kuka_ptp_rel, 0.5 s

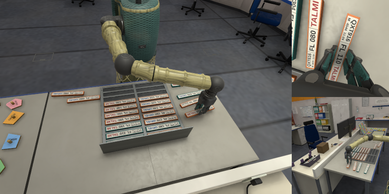R joints 94 1 84 70 -84 -86 -28, 798 243 44, 0 0 -100, 99 12 0, 29. Torso joints 539. Base. Camera 1237 -272 817, -61 20 -77, 25 97 5

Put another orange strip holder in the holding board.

PTP_REL {A1 2.66, A2 11.97, A3 1.49, A4 16.68, A5 0.77, A6 -1.50, A7 6.09}
GRIP(19.7)
